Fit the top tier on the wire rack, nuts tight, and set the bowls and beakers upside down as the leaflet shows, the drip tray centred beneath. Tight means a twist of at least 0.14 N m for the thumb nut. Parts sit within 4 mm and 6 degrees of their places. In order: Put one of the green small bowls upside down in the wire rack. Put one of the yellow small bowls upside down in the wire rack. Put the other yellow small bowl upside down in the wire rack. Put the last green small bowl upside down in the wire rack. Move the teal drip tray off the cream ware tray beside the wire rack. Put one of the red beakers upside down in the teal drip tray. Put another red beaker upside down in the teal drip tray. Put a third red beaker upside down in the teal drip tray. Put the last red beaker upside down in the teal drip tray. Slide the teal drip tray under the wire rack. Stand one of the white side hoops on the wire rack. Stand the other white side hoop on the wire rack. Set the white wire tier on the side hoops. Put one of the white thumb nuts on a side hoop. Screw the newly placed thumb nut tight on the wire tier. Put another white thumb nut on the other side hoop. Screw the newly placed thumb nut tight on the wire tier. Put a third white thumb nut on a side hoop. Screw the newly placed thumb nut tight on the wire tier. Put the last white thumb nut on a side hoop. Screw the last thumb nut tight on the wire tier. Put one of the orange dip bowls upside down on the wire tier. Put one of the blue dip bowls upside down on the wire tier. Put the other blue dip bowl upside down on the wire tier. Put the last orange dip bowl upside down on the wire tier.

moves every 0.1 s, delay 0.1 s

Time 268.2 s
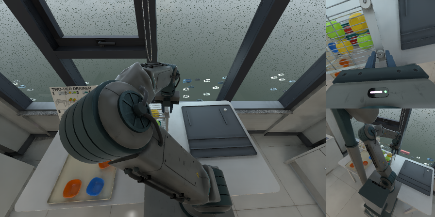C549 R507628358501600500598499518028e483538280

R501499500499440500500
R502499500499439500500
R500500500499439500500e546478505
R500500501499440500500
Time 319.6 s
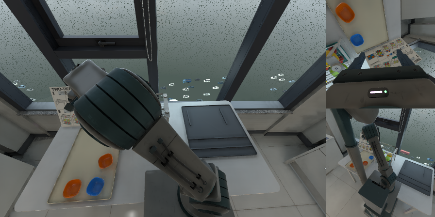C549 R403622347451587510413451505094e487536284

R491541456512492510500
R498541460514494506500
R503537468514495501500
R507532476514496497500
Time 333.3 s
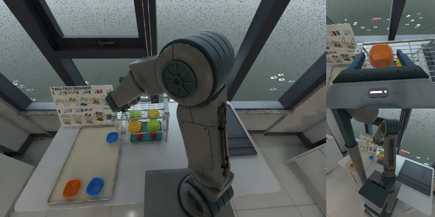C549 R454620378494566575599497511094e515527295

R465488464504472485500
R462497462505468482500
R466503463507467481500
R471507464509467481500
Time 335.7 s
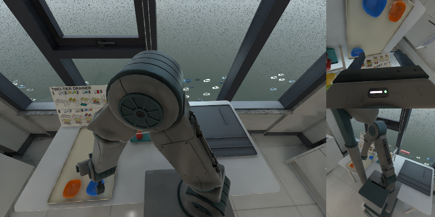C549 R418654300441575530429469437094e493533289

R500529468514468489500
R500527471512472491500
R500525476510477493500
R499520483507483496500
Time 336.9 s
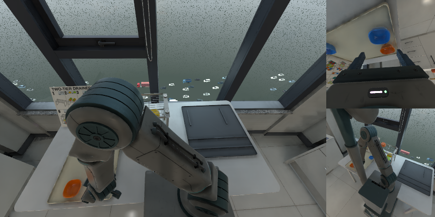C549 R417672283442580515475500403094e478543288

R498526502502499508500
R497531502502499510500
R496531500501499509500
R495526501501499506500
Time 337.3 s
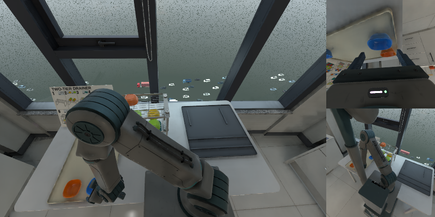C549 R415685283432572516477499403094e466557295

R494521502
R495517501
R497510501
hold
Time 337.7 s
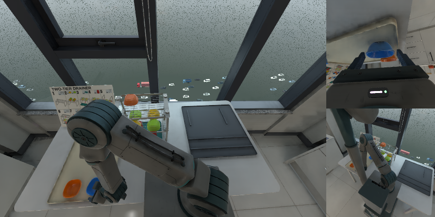C549 R413691284431571516477500403094e460565298

hold
hold
R500500500500500500497
hold
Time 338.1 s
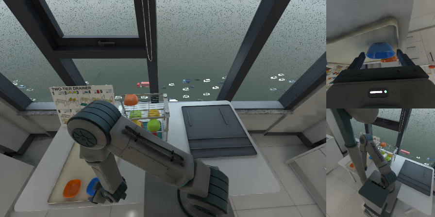C549 R413691284431571516477500403092e460565298

hold
R500500500500500500497
hold
R501500500500500500497
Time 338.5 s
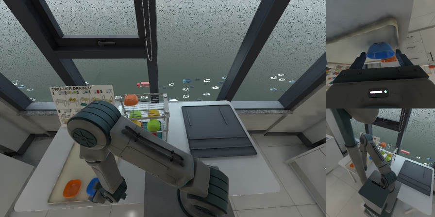C549 R413691284431571516477500403085e460565298

hold
R500500500500500500497
hold
R500500500500500500497
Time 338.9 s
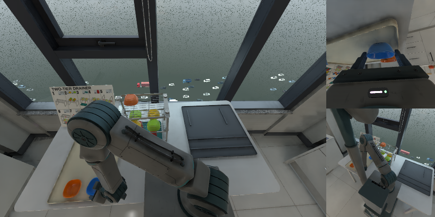C549 R413691284431571516477500403081e460565298

hold
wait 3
R500493500
R500486500499501500500
R500482501496506500500
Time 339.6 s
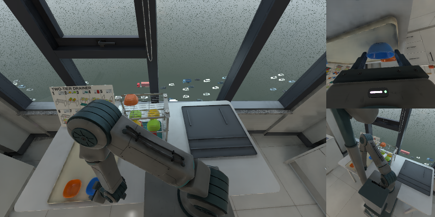C549 R413688284431571516477499403081e462563297

R500482503492513501500
R498484505487522502500
R497486507483529503500
R496488509482532504500
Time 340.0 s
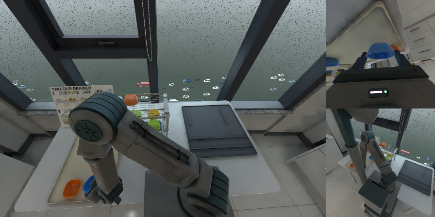C549 R412681286436572525445479420081e467557297

R496490510482533505500
R496491511483534506500
R496492511483534507500
R496493511484534509500
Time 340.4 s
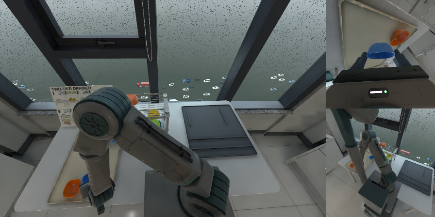C549 R411677291444575536418456464081e469555299

R496493512485534510500
R495494512486533511500
R495496513486533513500
R495497514486533515500
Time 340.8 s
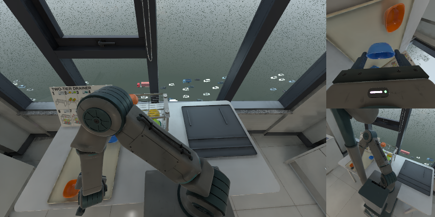C549 R409675296451574545420441510081e469557302

R495497514487532516500
R495498514487531518500
R494499515487530520500
R494501516487529522500
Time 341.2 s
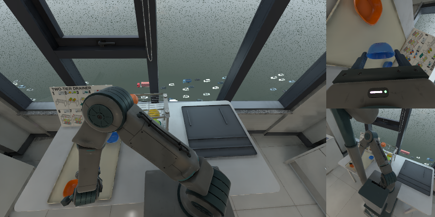C549 R407674302454571553453430554081e468560307

R494502516486528523500
R494503516486526524500
R494504517486525526500
R493505517485523528500
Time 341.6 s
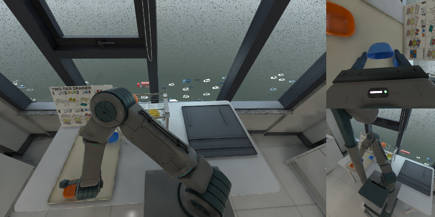C549 R403676309450565558511438578081e467567314

R492507519484522528500
R493509520483520529500
R492510520483518529500
R493510520484515527500
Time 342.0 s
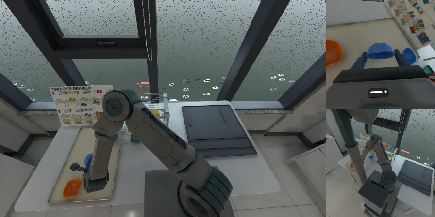C549 R400679316442557558549468581081e469578326

R493510519486512523500
R495509515489508518500
R497508510492505513500
R499508505496503507500
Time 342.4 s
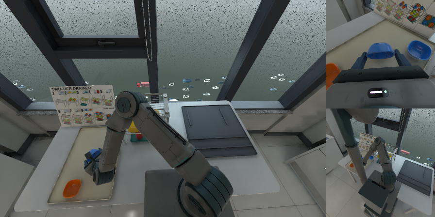C549 R398683323435550557564498576081e472588336

R500509501
R501508498499500499500
R503507497497500496500
R506506496494500494500
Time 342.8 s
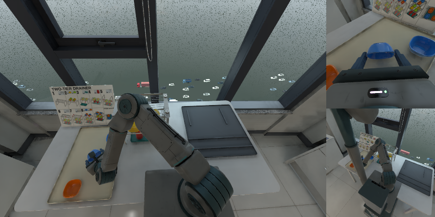C549 R398687322436553555565500576081e472591336

R508508494492500492500
R508510494492500490500
R506510494492500490500
R505510495491500490500
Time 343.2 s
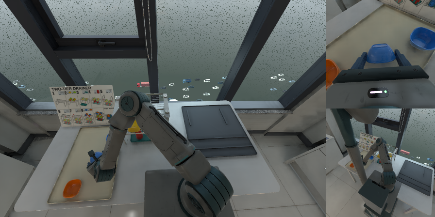C549 R402691320445568548566500575081e474588337

R505511496492500491500
R504510497493500492500
R502507498495499494500
R500503500497500497500
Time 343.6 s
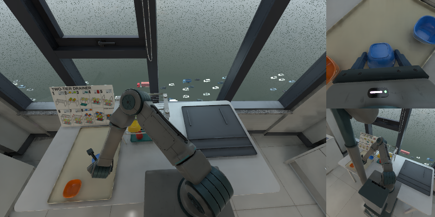C549 R403695319452577542565499576081e475587338

hold
hold
hold
R501493500
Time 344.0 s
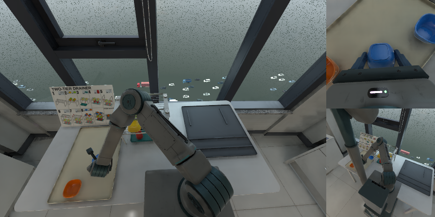C549 R403695319452577542566500575081e475587338

R501484500
R503471500498502500500
R506461500497505500500
R510450500495508501500
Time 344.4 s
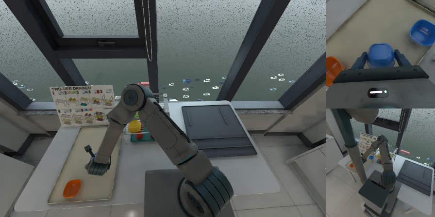C549 R405681319454579542569502572081e480577337

R515443500493510502500
R520439501492513502500
R524439502491515501500
R526440503491516501500
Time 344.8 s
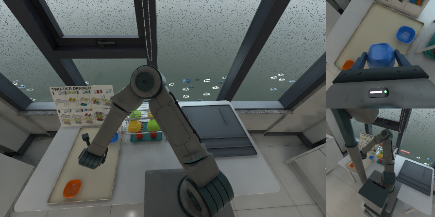C549 R414656320460582541582512556081e495557332

R529441505491516501500e548458483
R532443508492517501500e551463482
R534445512492517500500
R536449516494516499500
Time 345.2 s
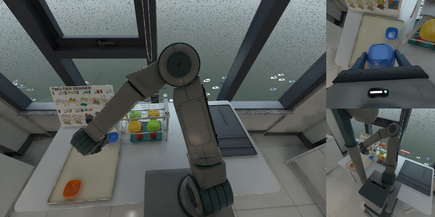C549 R428633323469587540593518533081e516540324

R537453520496515498500e548477478
R539458524499513498500e544483480
R540463529501512498500e542488482
R542468535504511497500e539492484
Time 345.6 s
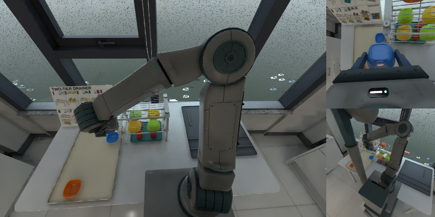C549 R444616334480588544598515515081e536532314

R544472540507509496500e537496487
R546478545511507496500e535498489
R547485550513506496500e532499491
R546492553515504496500e527500491
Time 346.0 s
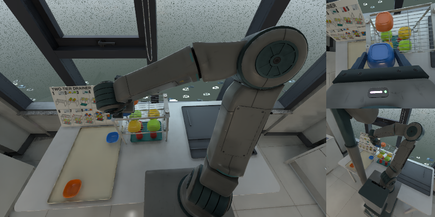C549 R463608353489580558599508507081e551531310

R545499554516503496500e522501491
R543507552516502496500e516501493
R539513550515501496500e509501497
R531518543513500497500e502501503
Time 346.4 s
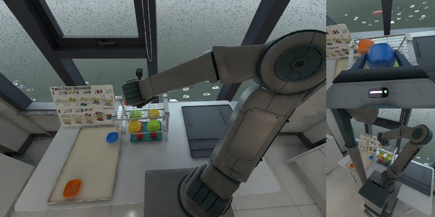C549 R479611371494568573600502507081e558531307

R523520534510500498500e498504509
R513518521507500499500
R506514512504500500500
R503508505
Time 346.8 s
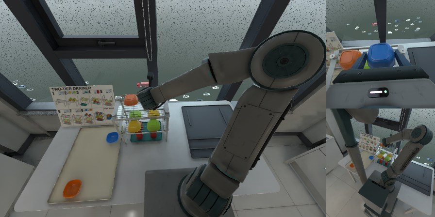C549 R485618382495560580600499507081e558533311

R501503502
hold
hold
hold
R500507502
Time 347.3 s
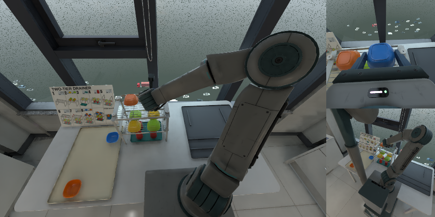C549 R485619382495560580600500507081e558533312

R499513504
R498515505
R499514503501501500500
R500512501
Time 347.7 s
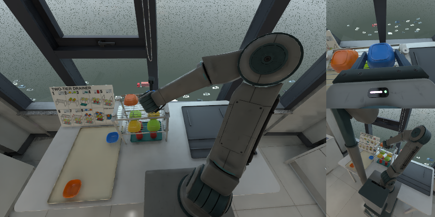C549 R485624384495559580600500507081e556536318

R500511500500500500500
hold
R500502500
hold
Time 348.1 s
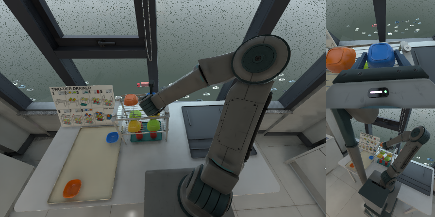C549 R485627384495559580600500507081e556538321

hold
R500500500500500500510
hold
hold
hold
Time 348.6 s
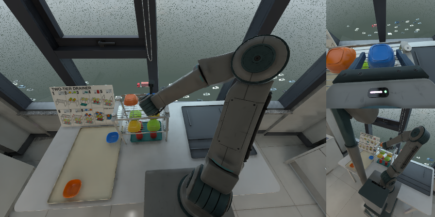C549 R485627384495559580600500507091e556538321

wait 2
R501494496
R500486492500500500503
R495476488500497497500e499486476
R486470488500493494500
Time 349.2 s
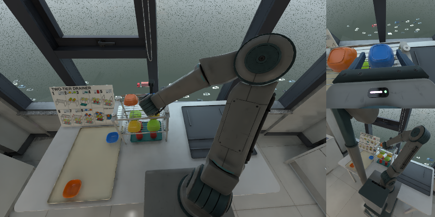C549 R485623382495559580600499507094e556534315

R468470487500487488500
R451473484500481483500
R441478480501475479500e473496500
R441484478502472476500e474501508
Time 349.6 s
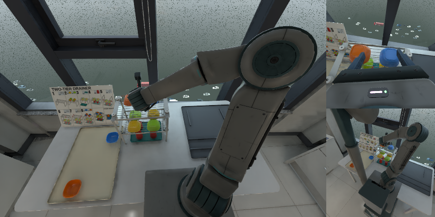C549 R466611374488561578591475533094e547530309

R443490476504470474500e472504513
R444496475505469474500e472507516
R449501475505470474500e471509518
R453505476506470474500e470511519
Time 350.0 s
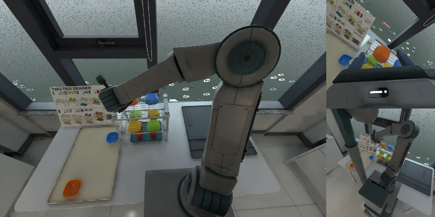C549 R443608364479564574553444563094e535532316

R455510477507470474500e469513519
R458515477507470473500e467515518
R462520478507471473500e465517517
R465524479507471473500e464518516
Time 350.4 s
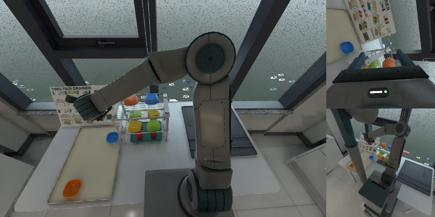C549 R425614354474566570496427568094e520539324

R469529481507471472500e464520514
R473533483508472471500e463523513
R477539485507473471500
R482543488506474471500
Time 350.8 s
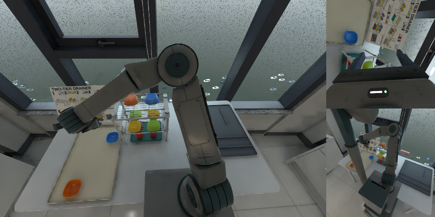C549 R414625348475570567447432551094e504548329

R487547492505474470500
R491551494504474469500
R496556497502474469500e470534511
R500558501501476471500e474536512
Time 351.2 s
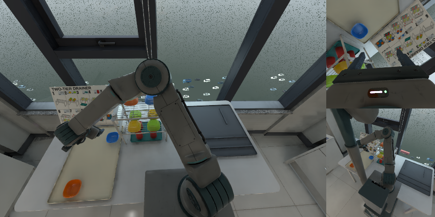C549 R408646345483576563409464519094e490561333

R504553504500480476500e479532510
R505544505500485482500e485526508
R505531505500490488500
R504520504500494493500
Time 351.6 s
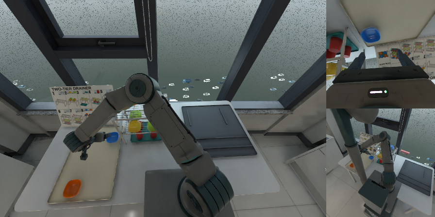C549 R410667347493580560400496493094e483573337

R503509502
R502503500
R501500500499500500500
R500500500
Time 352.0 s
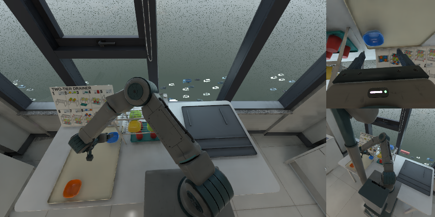C549 R411671347494580559401500490094e482574337

hold
hold
R503507502503500500500
R506515505506500501500
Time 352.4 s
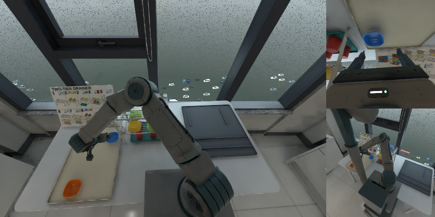C549 R411671347494580560401500490094e482575337

R510525508508500501500
R512530511510501501500
R510530510508501501500e489523503
R506526509505500501500
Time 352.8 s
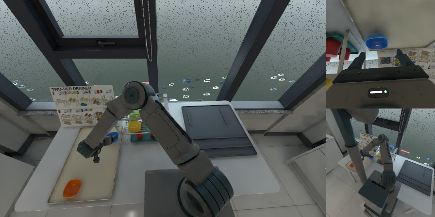C549 R415683352493571570400500491094e478582338

R504522508
R502518506501500500500
R500510504
R500503501
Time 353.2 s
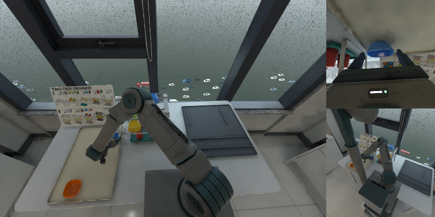C549 R416691354493570571400500491094e476587339

hold
hold
R500500500500500500497
R500500500500500500496
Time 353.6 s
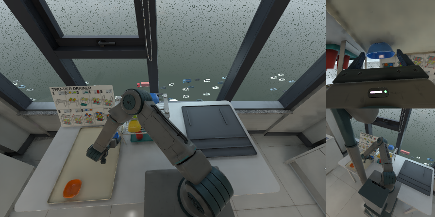C549 R416691354493570571400500491090e476587339

R500500500500500500497
hold
R501500500500500500497
hold
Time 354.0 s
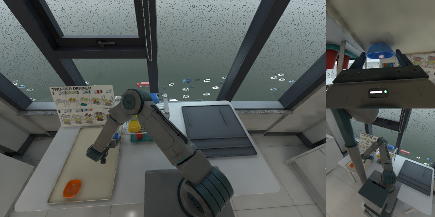C549 R416691354493570571400500491085e476587339

R500499500500500500497
hold
R500500500500500500497
hold
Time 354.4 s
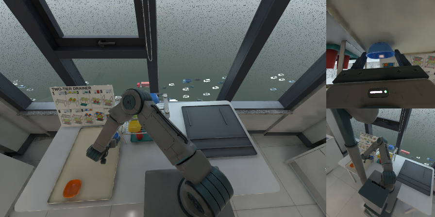C549 R416691354493570571400500491081e476587339

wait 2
R500494500
R500487500500501500500
R501481499498507502500
R501479498495515505500
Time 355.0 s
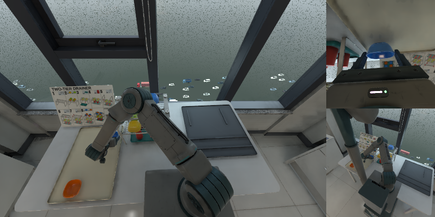C549 R416686354495571571400499495081e477584338

R501480497492524507500
R501482496491531508500e502501502
R500484495492536509500e500505502
R499485495493538510500
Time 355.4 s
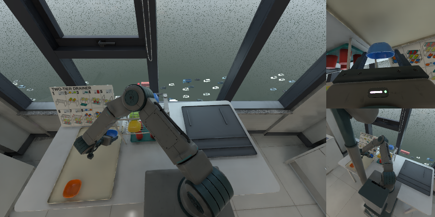C549 R416678352517580558411487544081e478583338

R498487496495538510500
R498488498497537509500
R497489500501537509500
R496490502504538510500
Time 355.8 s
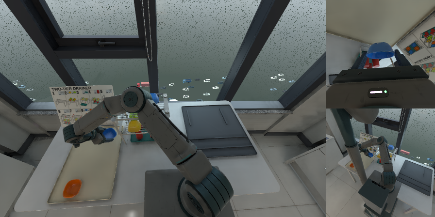C549 R415673351531584544444479580081e476585337

R494493504508537510500
R494495506511535510500
R493497507515533511500
R493499508518532513500
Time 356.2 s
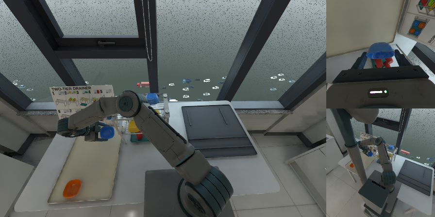C549 R412671354539583539502457590081e471588334

R493502508520531515500e492505494
R493504509522529516500
R493505509523527517500
R493505509524525518500
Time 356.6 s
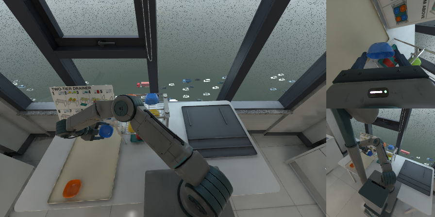C549 R409672358537579549549438562081e468589331

R494506508525523520500
R494507508525521522500
R494508506524519524500
R495509506524518525500
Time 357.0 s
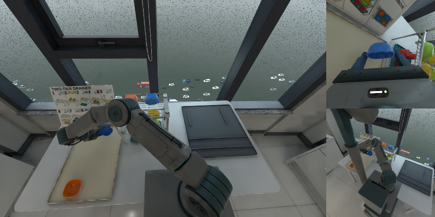C549 R407675361531570564578443525081e464589327

R495510505524517527500
R495511505523516528500
R496511504519513527500
R497511503517510524500
